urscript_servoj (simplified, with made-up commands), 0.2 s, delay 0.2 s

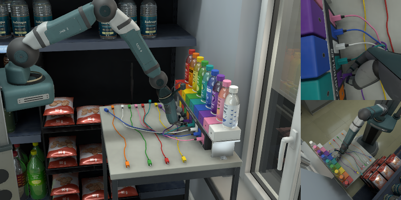R joints 19 57 93 6 139, 670 -195 43, 83 14 -55, -46 -40 -79, 0, tips 11 39 123, 16 59 125, 6 45 62. Torso joints 733. Base. Camera -174 -1384 752, 45 80 -39, 87 -48 1
servoj([0.3262, 0.9906, 1.6249, 0.1100, 2.4264])
rq_move(255)
set_thumb([0.011, 0.039, 0.123])
set_index([0.016, 0.059, 0.125])
set_middle([0.006, 0.045, 0.062])
set_torso([0.733])
set_base([0.000, 0.000, 0.0000])

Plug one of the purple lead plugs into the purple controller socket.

servoj([0.3158, 1.0193, 1.5087, 0.2657, 2.4862])
rq_move(254)
set_thumb([0.019, 0.068, 0.109])
set_index([0.022, 0.028, 0.110])
set_base([0.000, 0.000, 0.0003])
